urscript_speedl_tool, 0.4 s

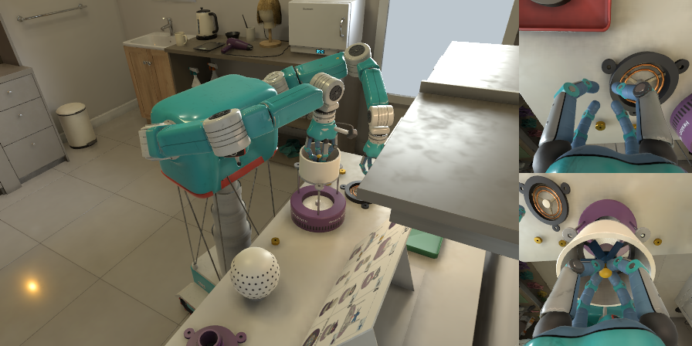R 144 559 923, -4 100 7, -99 -3 -15, 12, tips 0 -12 122, 12 0 122, 0 14 122, -14 0 123. L 357 727 1078, 0 100 -1, 15 -1 -99, 29, tips 0 21 123, 21 0 123, 0 -21 123, -21 0 123. Base. Camera 783, -3 55 84, 100 6 0

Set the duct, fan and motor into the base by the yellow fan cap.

speedl(in_tool([0.002, -0.001, 0.023, 0.00, 0.00, 0.00]), a=5) # right
rq_move(255) # right
set_thumb([0.000, 0.000, 0.000]) # right
set_index([0.000, 0.000, 0.000]) # right
set_middle([0.000, 0.000, 0.000]) # right
set_ring([0.000, 0.000, 0.000]) # right
speedl(in_tool([0.000, 0.000, 0.000, 0.00, 0.00, 0.00]), a=5) # left
rq_move(197) # left
set_thumb([0.000, 0.000, 0.000]) # left
set_index([0.000, 0.000, 0.000]) # left
set_middle([0.000, 0.000, 0.000]) # left
set_ring([0.000, 0.000, 0.000]) # left
set_base([0.000, 0.000, 0.000])
